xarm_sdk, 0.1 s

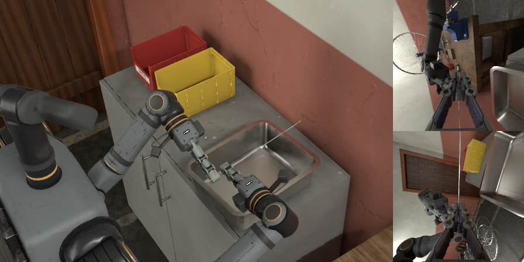R 483 26 264, 3 98 -17, 17 -17 -97, 0. L 445 36 261, 8 -87 -49, 15 50 -85, 7. Camera -61 -872 1382, 34 65 -68, 85 -52 -8
right.set_servo_cartesian([482.7, 25.6, 263.6, -100.0, -9.8, -0.2])
right.set_gripper_position(0)
left.set_servo_cartesian([445.1, 35.8, 260.6, -119.8, 10.0, 179.9])
left.set_gripper_position(55)

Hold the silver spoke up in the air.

right.set_servo_cartesian([482.8, 25.3, 263.5, -100.0, -9.8, -0.2])
left.set_servo_cartesian([445.0, 35.9, 260.6, -119.9, 10.1, 179.9])
left.set_gripper_position(128)
